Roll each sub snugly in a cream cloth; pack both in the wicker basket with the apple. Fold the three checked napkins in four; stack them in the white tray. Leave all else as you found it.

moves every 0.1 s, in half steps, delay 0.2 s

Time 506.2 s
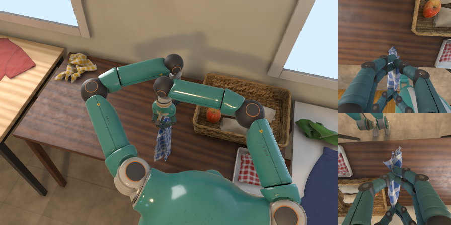C554 R497747413500600500404500526000t500492645i512505646m488504646e568692388 L505747440500600500596500473000t500507646i512495647m488494647e437696412

R533536490 L533536490
R545536489 L546536487
R555536485e557508511 L553536484
R553538484e557508508 L553538484
R550538485e553512506 L550540485
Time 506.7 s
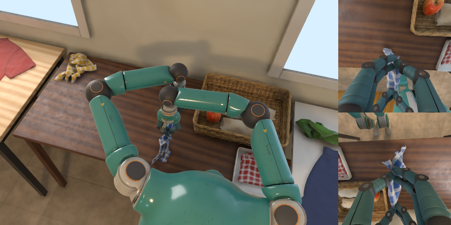C554 R504757411500600500404500526000t500492645i512505646m488504646e576697391 L511757438500600500596500473000t500507646i512495647m488494647e441700415

R548540485e549516505 L548542488
R548544485e548518503 L548544485
R549548484 L549546484
R549546484497500501500 L549546484
R549548484 L548550486
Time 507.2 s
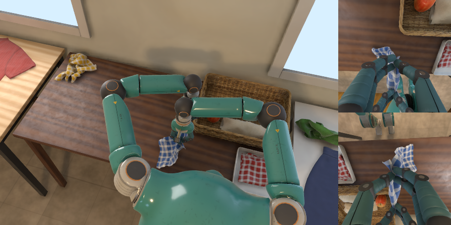C554 R516767408500600501404500527000t500492645i512505646m488504646e590701392 L524767435500600500596500473000t500507646i512495647m488494647e452706421

R548548486 L548548486
R548548486 L546546484e547520509
R546546484 L546546484
R547546483 L548546486
R548546486e540516490 L549548487
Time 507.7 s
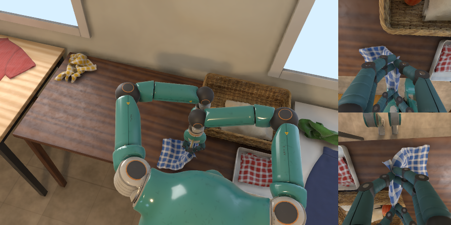C554 R530781403500600500404500527000t500492645i512505646m488504646e603707392 L538781431500600500596500473000t500507646i512495647m488494647e465713424

R548548486 L548550486
R546548484 L546548484
R546548484 L543546485
R542544487 L542542487
R536540488 L536540488
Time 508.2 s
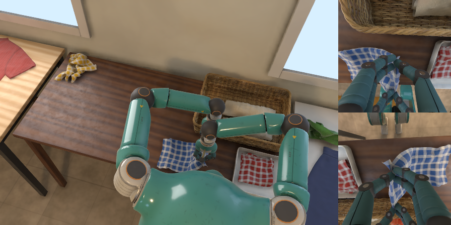C554 R543794399500600500404500527000t500492645i512505646m488504646e614713389 L551794427500600500596500473000t500507646i512495647m488494647e478721424

R531536489 L533536490
R527532491 L528532494
R525530495 L523530494
R522528493 L520530494
R519524493 L519526493
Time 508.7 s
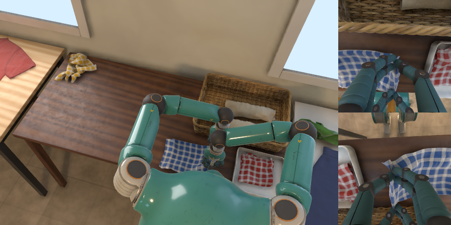C554 R553804397500600500404500527000t500492645i512505646m488504646e621719386 L560804424500600500596500473000t500507646i512495647m488494647e488728422

R514518497 L514518497
R508514498 L508512498
hold
L501502498
R500500500
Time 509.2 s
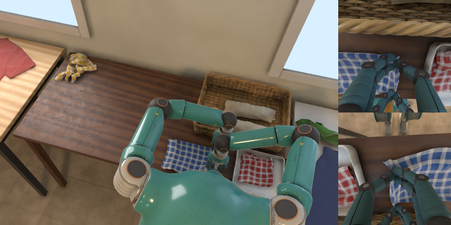C554 R557810395500600500404500527000t500492645i512505646m488504646e625722385 L565810423500600500596500473000t500507646i512495647m488494647e493731420

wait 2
E506501
E526506
E557513
E591522
E620529
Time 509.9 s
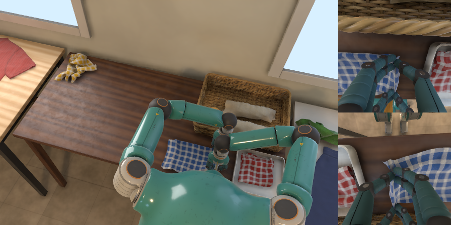C554 R557810395500600500404500527000t500492645i512505646m488504646e625722385 L565810423500600500596500473000t500507646i512495647m488494647e493732420

E638533
E644535
E636533
E616528
E585520
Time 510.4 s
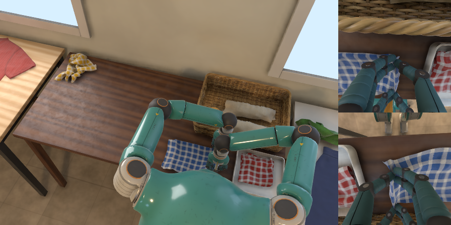C554 R557810395500600500404500527000t500492645i512505646m488504646e625722385 L565810423500600500596500473000t500507646i512495647m488494647e493732420

hold
hold
hold
hold
hold
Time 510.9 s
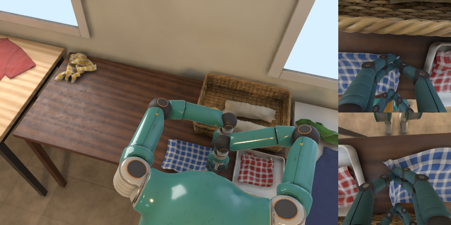C554 R557810395500600500404500527000t500492645i512505646m488504646e625722385 L565810423500600500596500473000t500507646i512495647m488494647e493732420

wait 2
L500506500t500493497i500506498m500506497
L500510500t500501499i500498499m500498499
L500512500t500513500i500486500m500486500
L500510500t500520500i500480500m500480500
L500506500i500481500m500482500
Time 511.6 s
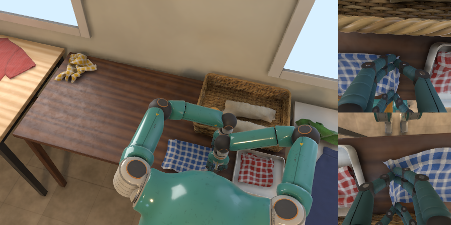C554 R557810395500600500404500527000t500492645i512505646m488504646e625722385 L565811423500600500596500473000t500507646i512495647m488494647e493732420

hold
L500498500
L500496500i500498500
hold
hold
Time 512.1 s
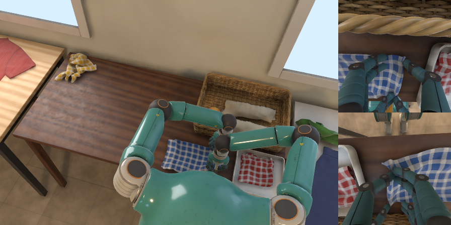C554 R557810395500600500404500527000t500492645i512505646m488504646e625722385 L565813423500600500596500473035t500526646i512475647m488475647e494733420

hold
L500482500
L498464502
L494452501
L486454501
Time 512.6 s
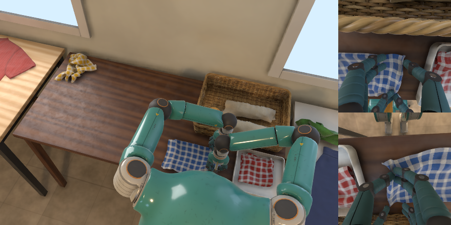C554 R557810395500600500404500527000t500492645i512505646m488504646e625722385 L565810423500600500596500473036t500527646i512474647m488474647e493732420

L474466502
L460482503
L442490503
L427494504
L417496503
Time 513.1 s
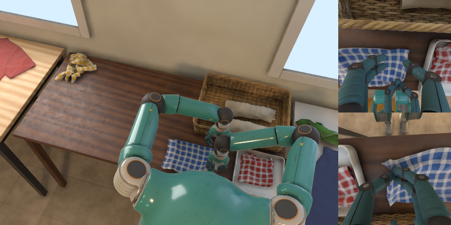C554 R557810395500600500404500527000t500492645i512505646m488504646e625722385 L559801423500600500596500473036t500527646i512474647m488474647e487726423

L416496501
L418498497
L422500493
L429500488
L433502480
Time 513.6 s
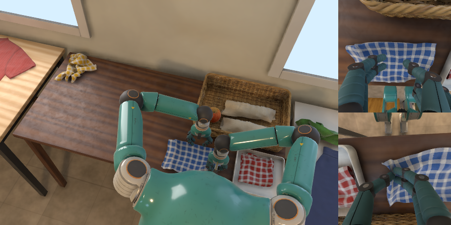C554 R557810395500600500404500527000t500492645i512505646m488504646e625722385 L536800423500600500596500473036t500527646i512474647m488474647e466723424

L434506472
L433508466e439488485
Re498494502 L435508462
L437510458
L443514461
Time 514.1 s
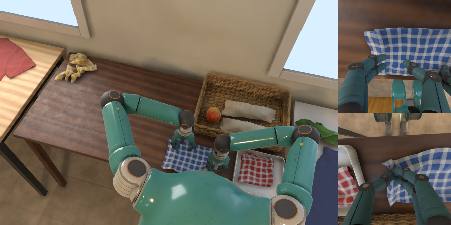C554 R557811395500600500404500527000t500492645i512505646m488504646e625722385 L518801416500600501596500473036t500527646i512474647m488474647e448721420

L449520463498500500500
L457530468
L464542473
L477544484
L489540493
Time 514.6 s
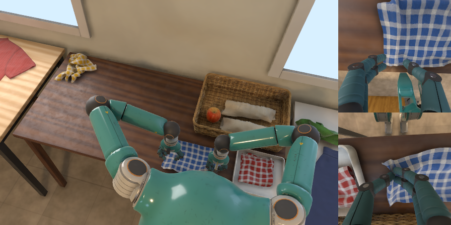C554 R557810395500600500404500527000t500492645i512505646m488504646e624722385 L505806407500600500596500473036t500527646i512474647m488474647e435722414

L498530498
L500522498
L500516500
L500514500
L500512500
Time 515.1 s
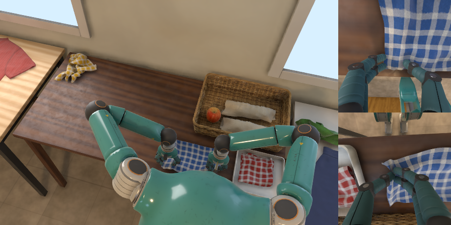C554 R557810395500600500404500527000t500492645i512505646m488504646e624722385 L502815405500600500596500473036t500527646i512474647m488474647e434727413

hold
L500504500
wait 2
L500498500
L500494500
L500488500
L502484498
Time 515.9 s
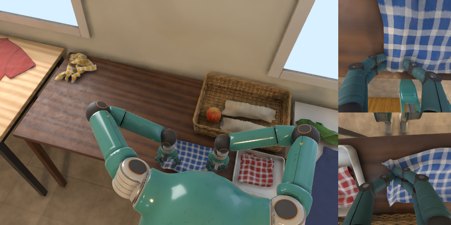C554 R557811395500600500404500527000t500492645i512505646m488504646e624722385 L502817405500600500596500473036t500527646i512474647m488474647e434729413

L506488495
L509492493
L511496491
L511500491
L506506495
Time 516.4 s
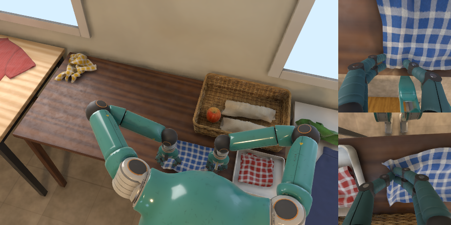C554 R557810395500600500404500527000t500492645i512505646m488504646e624722385 L503814404500600500596500473036t500527646i512474647m488474647e435728413

L502514498
L500516500
L500514500e504502502
L500508500
L500504500
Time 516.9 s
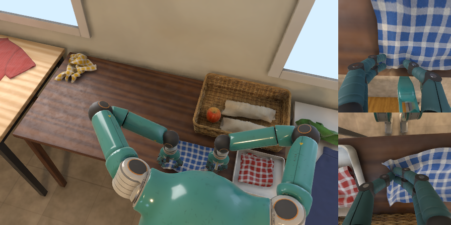C554 R557810395500600500404500527000t500492645i512505646m488504646e624722385 L504816402500600500596500473036t500527646i512474647m488474647e436730414

L500504500
R500500500
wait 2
Lt500495500i500505500m500505500
hold
Lt500495500
L500504500t500495500i500505500m500505500
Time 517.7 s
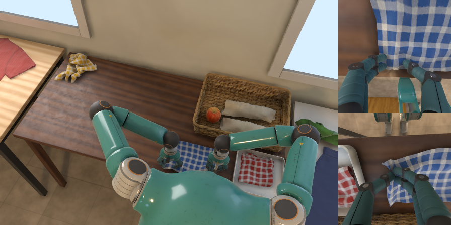C554 R557810395500600500404500527000t500492645i512505646m488504646e624722385 L504817402500600500596500473033t500525646i512476646m488476646e437730414

Lt500495500i500504500m500505500
Lt500495500i500504500
Lt500495500i500504500m500504500
Lt500495500i500504500m500504500
Lt500495500i500504500m500504500
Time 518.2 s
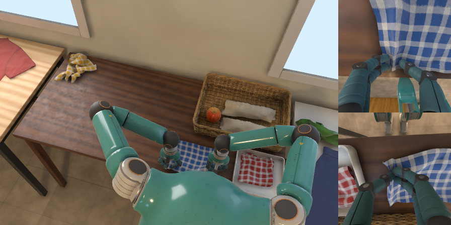C554 R557810395500600500404500527000t500492645i512505646m488504646e624722385 L504817403500600500596500473019t500518645i512482646m488482646e437730414

Lt500495500i500504500m500504500
Lt500495500i500504500m500504500
Lt500496500i500504500m500504500
Lt500496500i500504500m500504500
Lt500496500i500504500m500504500
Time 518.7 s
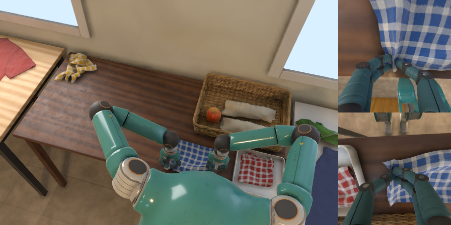C554 R557810395500600500404500527000t500492645i512505646m488504646e624722385 L504817403500600500596500473008t500512645i512487646m488487646e437730414

Lt500496500i500504500m500504500
Lt500496500i500504500m500504500
Lt500495500i500505500m500504500
Lt500500499i500505500m500505500
Li500506500m500506500
Lt500500499i500507499
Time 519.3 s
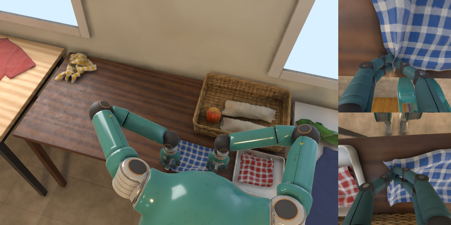C554 R557810395500600500404500527000t500493645i512505646m488504646e624722385 L504817402500600500596500473000t500508646i512492647m488492647e437730414

Li500507499m500501499
Lt500494498i500503498m500503498
Lt500490496i500505497m500505497
hold
Lm500506498
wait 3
L500506498
hold
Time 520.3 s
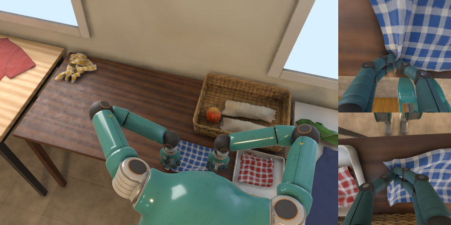C554 R557810395500600500404500527000t500493645i512505646m488504646e624722385 L504817403500600500596500473000t500510646i512495647m488494647e437730414

hold
L502504498
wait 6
L502506498
hold
hold
hold
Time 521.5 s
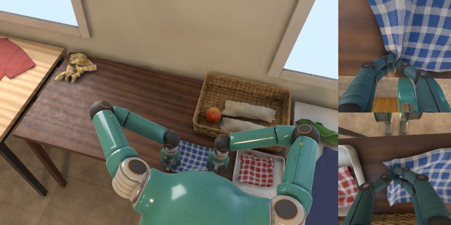C554 R557810395500600500404500527000t500493645i512505646m488504646e624722385 L505817402500600500596500473000t500509646i512494647m488494647e437730414

L500502500
L500500500
L500496500
L500490500
L500486500
L500484500
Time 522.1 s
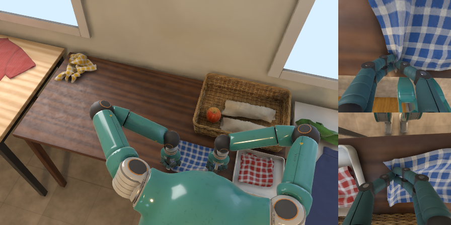C554 R557810395500600500404500527000t500492645i512505646m488504646e624722385 L505816402500600500596500473000t500509646i512495647m488495647e437730414

L500484500
L500482500
L502480502
L505478506
L505480506
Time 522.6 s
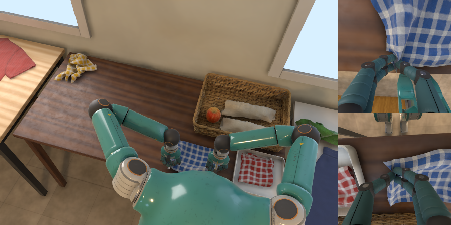C554 R557810395500600500404500527000t500493645i512505646m488504646e624722385 L505812402500600500596500473000t500508646i512495647m488495647e437727415

L504486504
L500494502
hold
hold
L500500500
